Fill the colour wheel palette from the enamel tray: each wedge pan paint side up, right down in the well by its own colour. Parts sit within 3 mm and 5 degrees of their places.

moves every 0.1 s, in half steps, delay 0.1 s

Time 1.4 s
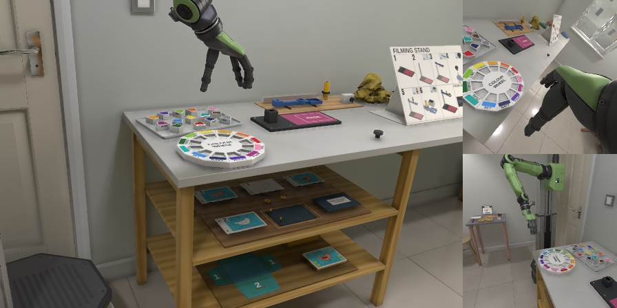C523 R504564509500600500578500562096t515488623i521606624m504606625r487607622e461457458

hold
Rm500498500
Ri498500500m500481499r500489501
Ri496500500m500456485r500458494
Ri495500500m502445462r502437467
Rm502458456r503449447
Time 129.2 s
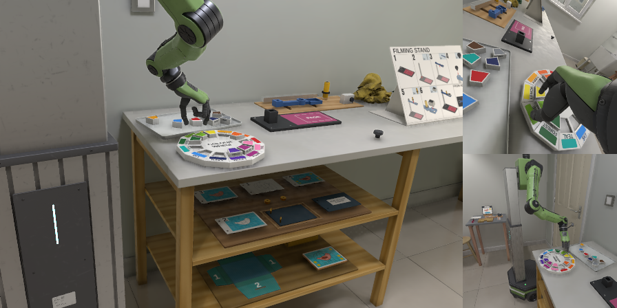C523 R481610578499600509598499520028t515517624i515576626m506544574r490540566e486529511

R491498604503464503500
R491498604504464502500
R490500600504466502500
R492506579503472500500
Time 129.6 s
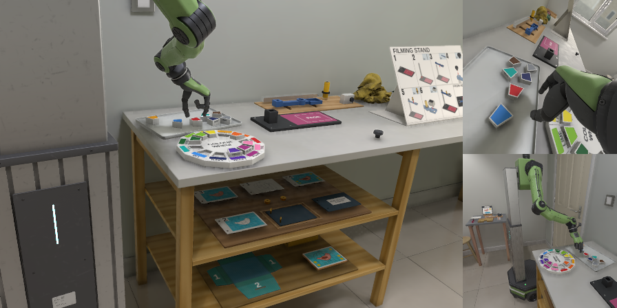C523 R478610601495599510589499545028t515517624i515576626m506544574r490540566e480531523

R496512551501480501500
R498510524501488501500
R498504510
R500502503
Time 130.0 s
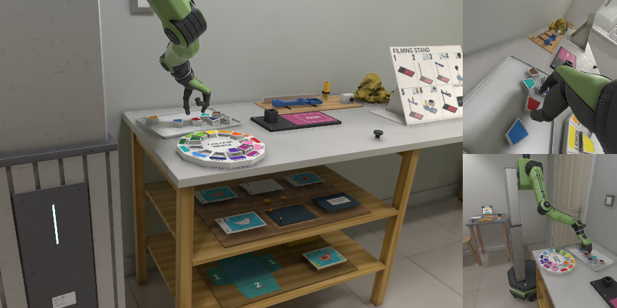C523 R477612611493599510583500556028t515517624i515576626m506544574r490540566e476532527

hold
hold
hold
hold
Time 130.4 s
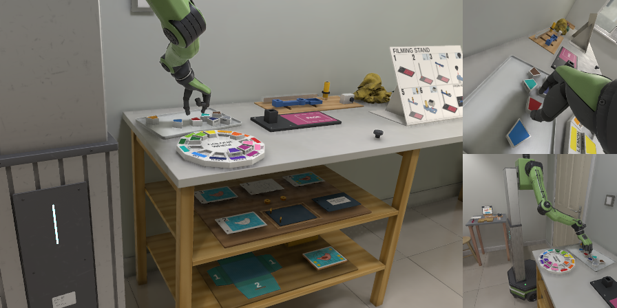C523 R477613611493599510583500556028t515517624i515576626m506544574r490540566e476532527

hold
hold
R501498499
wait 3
R500514500499498501500
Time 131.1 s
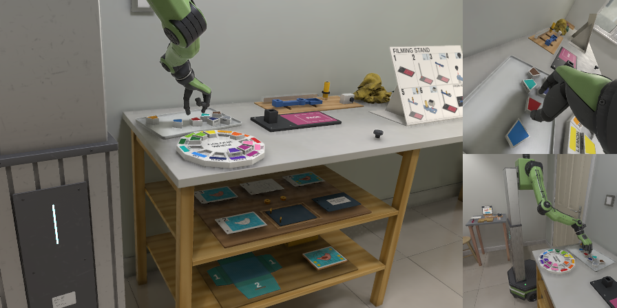C523 R477612611493599510583500556028t515517624i515576626m506544574r490540566e477532527

R500526500
R500530500498500504500
R501526501
R500518500500500503500
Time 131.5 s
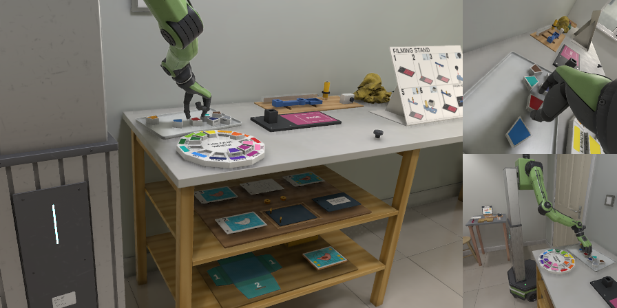C523 R477618611491599509583502556028t515517624i515576626m506544574r490540566e473533528

R500510500t501504500i500495500
Rt501508500i500491500
R500502500t500505499i500495499m500500499r500500499
Rt500502500i500497500m499500500r500499500
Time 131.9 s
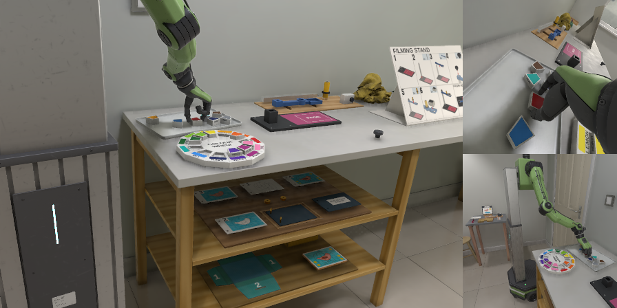C523 R477620611490599509582503557020t515522624i515571626m506544574r490540566e472534529

Ri500497500
Rt500506499i500491498m500500499r500500499
Rt501512498i501487497m500500497r500500497
Rt501515497i502486496
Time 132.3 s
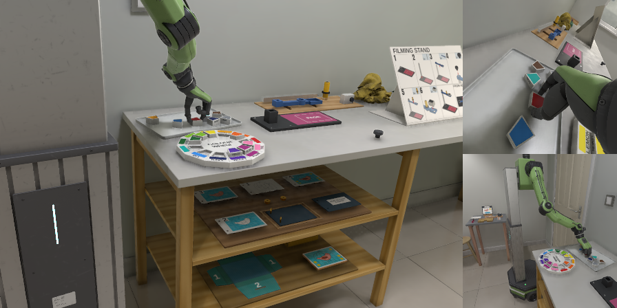C523 R477620611490599509582503557018t515522624i515568625m506544573r490540565e472534529

Rm500500497r500500497
R500498500m500500497r500500497
R500490500m500500497
R500478500500500497500m500500497r500500497
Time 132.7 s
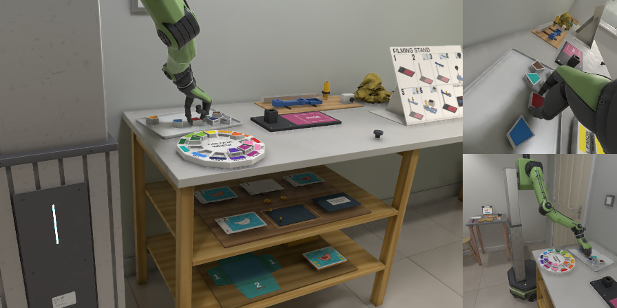C523 R477619611490599509582503557017t515523624i516568625m506544569r490540561e473533528

R501464499502500496500
R509456492503500494500m500500497r500501497
R533458468507502493500
R560466444509502495500m500500497r500501498
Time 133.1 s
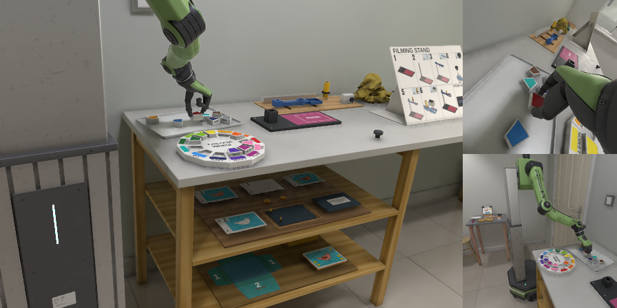C523 R479612610494599511583499556017t515523624i516568625m506544566r490540558e481530524

R571480427507502496500
R574492422504502499500
R573500420501502501500m500501498r500502499
R572502421500504503500
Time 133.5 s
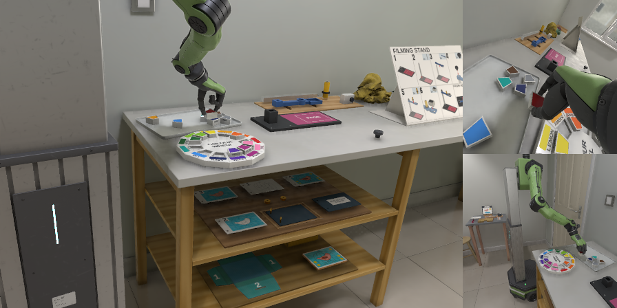C523 R495608595497599516583494555017t515523624i516568625m506544564r490541557e497517515

R570502420498504504500
R572500419496504504500
R573502417494506505500
R569504419493506504500
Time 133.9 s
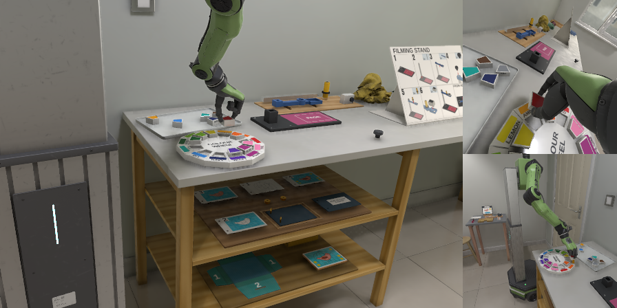C523 R512608576494599515586498552018t515523624i516568625m506545562r490543556e506505510

R554506432493506504500
R538508450496504504500
R522508471497502503500
R510504482
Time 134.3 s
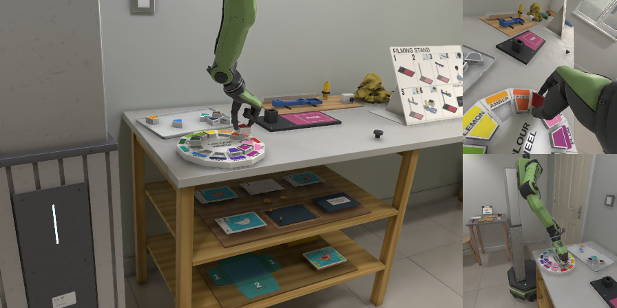C523 R521609565491599511587502549018t515523624i516568625m506545562r490543556e509500507

hold
R500500497
R499500499500500500500
hold
R500502500500502500500t502515497i501487497
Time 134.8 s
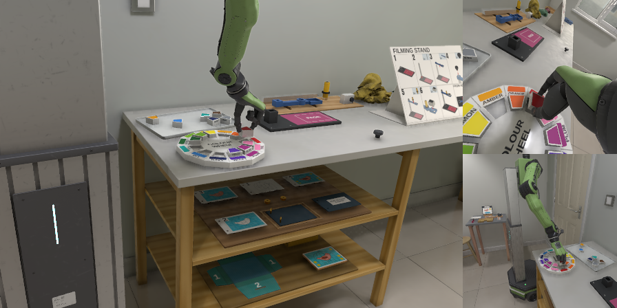C523 R521610564491599511587503549018t515523624i516568625m506545562r490543556e509500507

R500512500501504501500
R500524500501506501500
R500526500
R501522501
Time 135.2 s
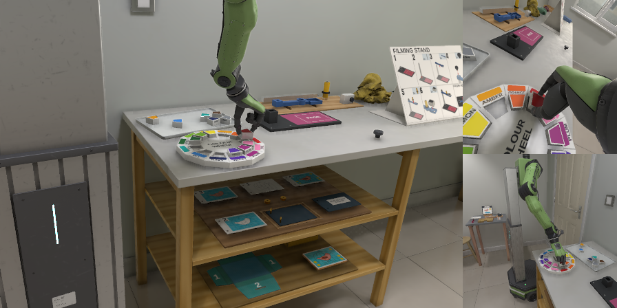C523 R521613564491599512588503547017t516524624i515568625m506545562r490543556e506505505

R500518500
R497516500t501510498i502489498
R499510501t500503499i500496499
Rt500499500i500501500
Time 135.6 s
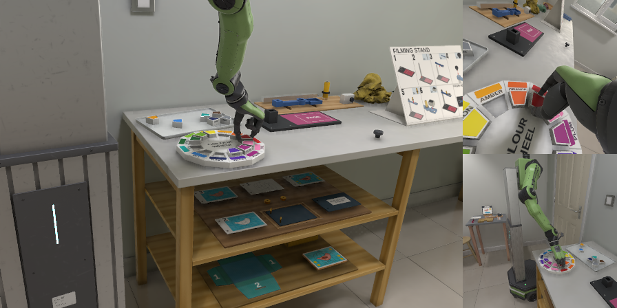C523 R521617564491599511589503546017t516524624i515569626m506545562r490543556e504509504

Rt500498500i500502500
R500500500t500497500i500503500
Rt500496500i500504500
Rt500495500i500506500m500499505r500498504
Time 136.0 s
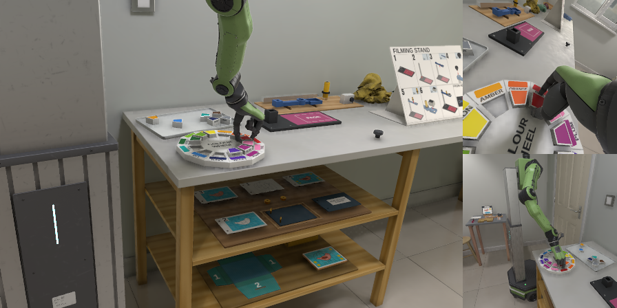C523 R522618564491599511589503546022t515521624i515571626m506545562r490543556e504509504

Rt500497500i500504500m500499506r500499505
Rm500500506r500499506
R500498500m500500506r500499506
R500488500m500500506
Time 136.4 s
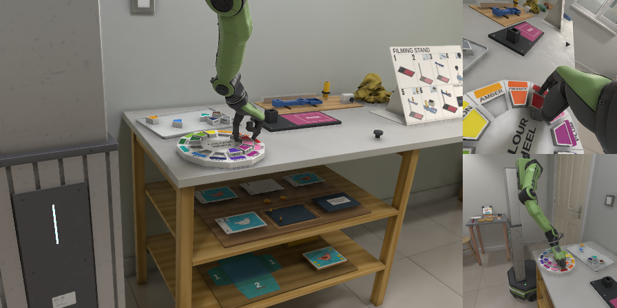C523 R522618564491599511589503546027t515517624i515576626m506544569r490541562e504509504

R497476503r500499503
R490468518502500496500
R479468539506504492500m500500501r500500501
R464476564506508486500
